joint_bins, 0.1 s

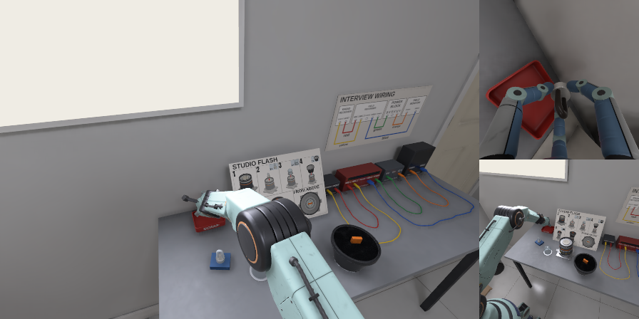R joints -22 59 62 -54 8 115, 757 292 79, 70 19 -69, 56 -74 37, 25, tips 0 -18 146, 19 11 147, -18 11 146. Torso joints 277. Base. Camera 62 203 748, 84 -7 -54, -8 -100 0

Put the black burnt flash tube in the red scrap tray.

129 131 128 111 124 146 17 128 128 128 128 128 128 128 128 128 128 128 128 128
